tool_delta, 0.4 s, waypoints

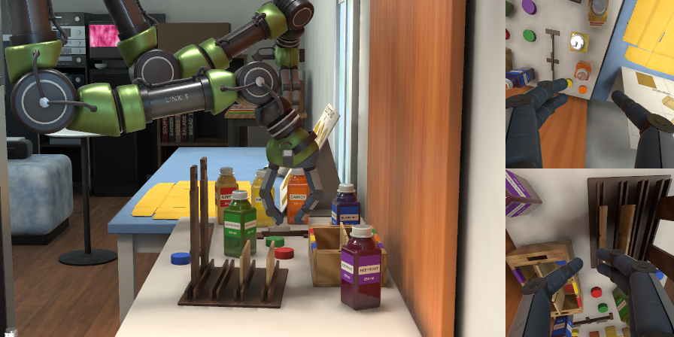R 62 294 1374, -4 100 5, -100 -5 5, 18, tips 0 -18 145, 12 17 147, -12 17 147. L 80 143 1909, 0 100 0, -15 0 99, 60, tips 0 39 146, 12 -38 147, -12 -38 147. Base. Camera 425, 0 15 99, 100 0 0

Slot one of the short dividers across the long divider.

R539534516492489505501t500500500i500500500m500500500 L500500500500500500501t500500499i500500500m500500500 B500500500
